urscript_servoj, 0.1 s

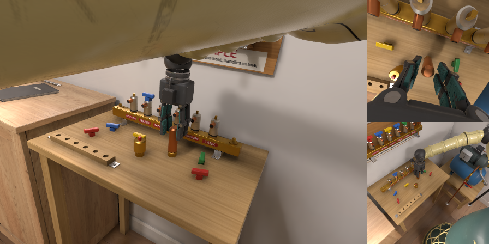R joints 105 25 69 105 98 71 -120, 697 27 850, 3 1 -100, 28 -96 0, 41. Torso joints 560. Camera 283 -379 1131, 68 61 -40, 70 -71 9
servoj([1.8346, 0.4366, 1.1956, 1.8325, 1.7138, 1.2475, -2.0964])
rq_move(162)
set_torso([0.560])

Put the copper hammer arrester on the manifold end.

servoj([1.8344, 0.4352, 1.1957, 1.8316, 1.7128, 1.2468, -2.0959])
rq_move(213)
